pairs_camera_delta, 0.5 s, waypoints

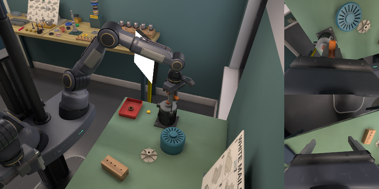R -381 282 717, 0 78 63, 52 -54 66, 110. L 154 26 1106, 0 78 63, -74 42 -53, 16. Camera 1751, 0 -78 -63

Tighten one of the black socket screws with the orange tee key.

R: position x=+0 y=+0 z=+0 | L: position x=+0 y=+1 z=+2 rotation rx=-0.1 ry=+45.6 rz=+36.8 grip=-16
